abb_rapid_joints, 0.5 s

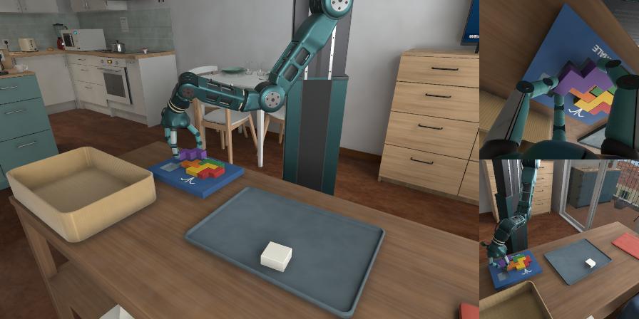R joints 70 29 80 -27 -80 -136, 208 -492 67, 2 0 -100, 44 90 1, 57, tips 0 -11 153, 64 37 152, -23 13 153. Torso joints 671. Base. Camera 1151 -173 475, -90 -10 -42, -10 99 -2
MoveAbsJ [70.1,29.2,80.3,-27.1,-80.2,-136.4], vmax, fine, tool0;
g_MoveTo 57.0;
Set_thumb [0.0,-10.6,152.7];
Set_index [63.6,36.7,152.0];
Set_middle [-22.7,13.1,152.9];
Set_torso [670.6];
Set_base [0.0,0.0,0.0];

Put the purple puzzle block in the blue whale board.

MoveAbsJ [70.1,29.1,78.4,-27.1,-79.0,-135.6], vmax, fine, tool0;
g_MoveTo 42.2;
Set_thumb [0.0,-9.4,152.4];
Set_index [46.3,26.1,153.9];
Set_middle [-12.0,7.3,148.3];
